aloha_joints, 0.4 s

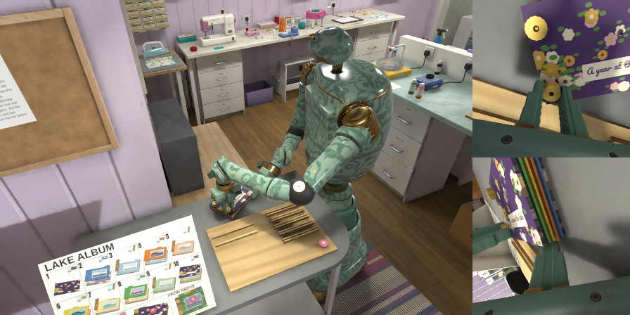R joints 19 0 -61 100 0 -65 -39, 423 134 20, 69 48 -54, -44 -31 -84, 0. L joints 65 31 -63 79 100 -115 -169, 544 210 44, 0 0 -100, -93 -37 1, 20. Torso joints 340. Base. Camera 566 1094 936, -7 -81 -59, -99 13 -7
[1.142, 0.541, -1.099, 1.381, 1.754, -2.003, -2.955, 0.18, 0.340, 0.005, -1.057, 1.747, 0.008, -1.140, -0.680, 0.00, 0.340, 0.000, 0.000, 0.000]

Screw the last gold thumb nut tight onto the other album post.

[1.145, 0.540, -1.103, 1.378, 1.756, -2.000, -2.904, 0.27, 0.340, 0.005, -1.057, 1.747, 0.008, -1.139, -0.680, 0.00, 0.340, 0.000, 0.000, 0.001]
